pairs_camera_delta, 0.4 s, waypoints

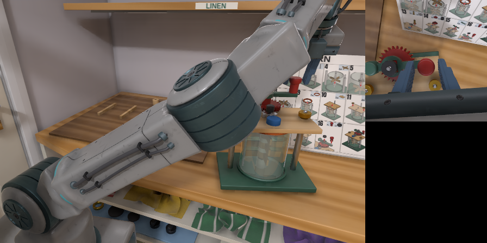R 272 -104 587, 2 72 69, 100 2 -5, 38. Base. Camera 390, 0 -91 -42

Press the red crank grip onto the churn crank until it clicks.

position x=+0 y=-9 z=-6 rotation rx=+0.2 ry=-0.1 rz=+0.2 grip=+1
